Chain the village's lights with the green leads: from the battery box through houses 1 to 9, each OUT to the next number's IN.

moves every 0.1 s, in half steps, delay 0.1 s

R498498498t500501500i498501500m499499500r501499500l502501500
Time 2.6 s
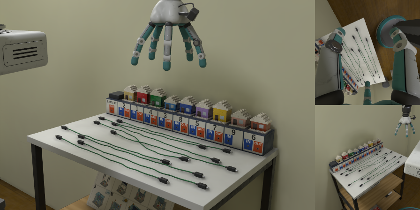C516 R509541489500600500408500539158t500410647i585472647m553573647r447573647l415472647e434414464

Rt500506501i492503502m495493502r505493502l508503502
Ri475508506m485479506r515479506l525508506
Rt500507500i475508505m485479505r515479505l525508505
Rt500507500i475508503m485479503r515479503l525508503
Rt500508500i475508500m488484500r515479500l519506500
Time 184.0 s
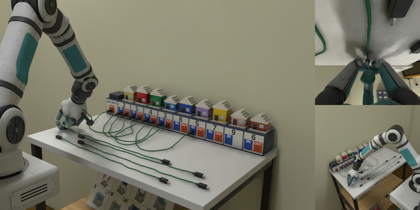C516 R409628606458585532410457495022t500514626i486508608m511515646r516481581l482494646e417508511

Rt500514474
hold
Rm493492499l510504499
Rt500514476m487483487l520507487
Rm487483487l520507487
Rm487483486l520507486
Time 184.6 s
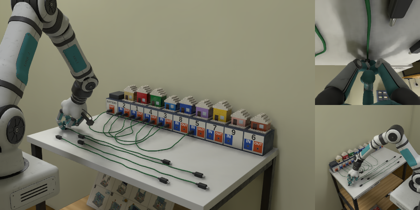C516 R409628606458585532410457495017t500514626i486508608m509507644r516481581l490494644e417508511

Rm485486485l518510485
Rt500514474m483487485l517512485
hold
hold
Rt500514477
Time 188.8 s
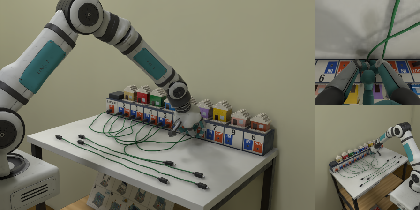C516 R537624577534583544495455589017t500514626i486508608m508507643r516481581l491494643e450514498

R509496509
R509498509
R509498511
R510500513
R512500515500500500500
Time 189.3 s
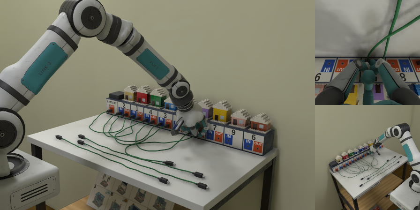C516 R539624580535583544495455589017t500514626i486508608m510505643r516481581l492493642e451515499

R512500515
R510502513
R507502509
R500500500
R495500495
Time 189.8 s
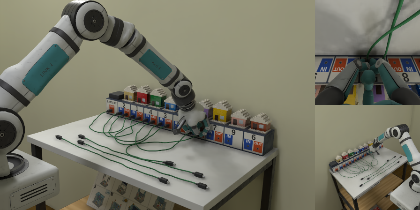C516 R541624582534583544495455589017t500514626i486508608m512502641r516481581l494490641e453517501

R497500494
hold
hold
hold
Rt500514476m506508500l490497500
Rt500514475
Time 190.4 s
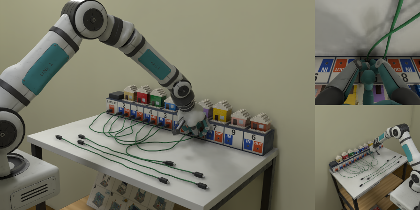C516 R540624582535583544495455589018t500514626i486508608m511506642r516481581l491492641e452517500

Rt500514474m506509500l490497500
Rm505509500l490497501
Rt500514477m504508502l496499502
Rm503507503l499501502
Rt500514476m502504504l502501501
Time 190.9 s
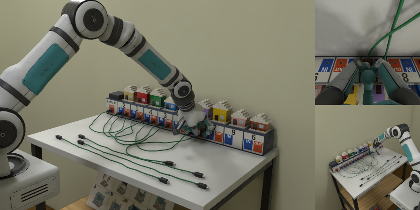C516 R541624582535583544495455589024t500514626i486508608m515516641r516481581l479489643e452517500

Rm500499504
Rt500514475m499494502
Rt500514474m500491501
Rm501490499
Rt500514476m503493497
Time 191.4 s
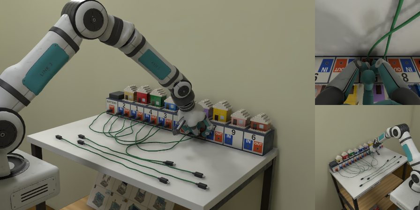C516 R541624582534583544495455589021t500514625i486508608m513511644r516481581l481490643e452517500

R496496496m505499497
R488486483498500502500m507508499
R478474468496502502500m503511500
R469470455496512502500t500514475m500512502l500501501
R463476446496524502500t500514474m495504503l501502502
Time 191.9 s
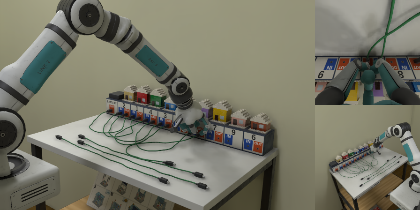C516 R536620576535584541499456590025t500514626i486508608m517516642r516481581l481490643e448511496

R466488448498530502500m494498503l501503503
R471496455500532500500t500514476l501503502
R473498461500532500500m497497502
R475498463500530500500
R475498461498530500500m499500501
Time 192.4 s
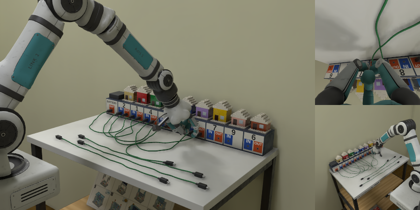C516 R529619564544585530524457587022t500514626i486508608m512515646r516481581l482494646e439504492

R475498461498532500500t500514475
R473498459500534500500t500514474
R470500453500538500500
R465498444500544500500t500514477
R460498434500552500500
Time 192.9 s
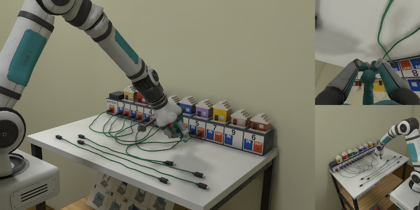C516 R521619552551585513551457575022t500514625i486508607m511515647r516481581l482494646e432500489

R455498427500558500500t500514476
R455498423500562500500
R457498426500560500500t500514475
R462500436500552500500t500514474
R472500453500538502500
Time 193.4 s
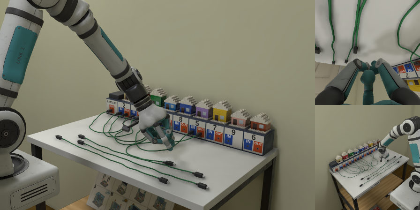C516 R510619534552584488579457543022t500514626i486508607m511515647r516481581l482494646e427498486

R482500468500526502500t500514477
R490500483500514500500
Rt500514476
R500498498
Rt500514475
Rt500514474
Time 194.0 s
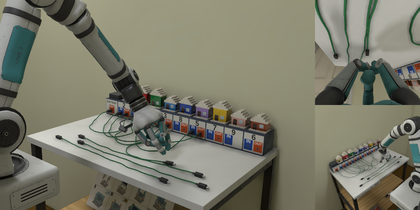C516 R507619528550585480585457529022t500514626i486508607m511515647r516481581l482494646e425497485

hold
Rt500514477
hold
R500502498t500514476
R504520496500504500500
R507538495500506500500t500514475
R511544495500506502500t500514474
R513538494
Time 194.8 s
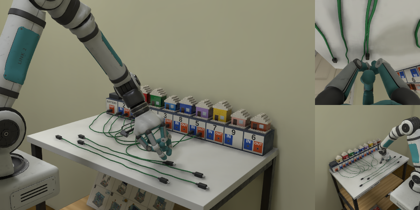C516 R508626527548585478587457526022t500514625i486508607m511515647r516481581l482494646e430499489

R509520495t500514477
hold
Rt500514476
hold
R500500498t500514475
Rt500514474
hold
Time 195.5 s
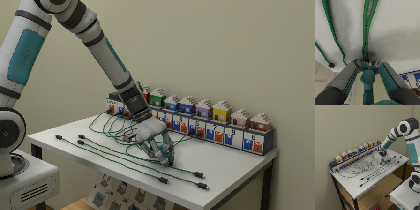C516 R510628527548585478587458526022t500514626i486508607m511515647r516481581l482494646e431501490

Rt500514477
Rm494491500l510504500
Rt500514476m487483487l520507488
Rm487482487l520507487
Rt500514475m487483486l520507486
Rt500514474m485486485l518510485
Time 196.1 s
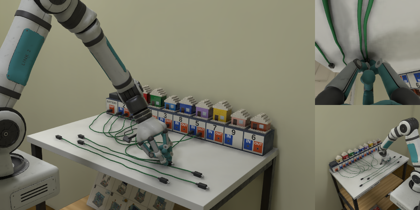C516 R510628527548585478587458526017t500514626i486508607m508507644r516481581l491494644e431501490

Rm484487485l517513485
Rt500514476
hold
R500498498l517512486
hold
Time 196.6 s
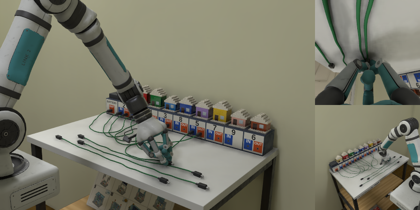C516 R510629527548585478587458526017t500514626i486508607m509507644r516481581l491494643e432501490

hold
R500478498500494500500
R504458498500484500500
R520448500502468498500
R543454505500454498500
R578472513500446498500
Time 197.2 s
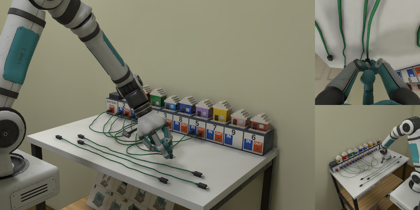C516 R511622527551585485582457537017t500514625i486508607m509507644r516481581l491494643e428498485

R603492522500444498500
R601502520500450498500
R585500518502456498500
R568498514502464498500
R560498511502470498500
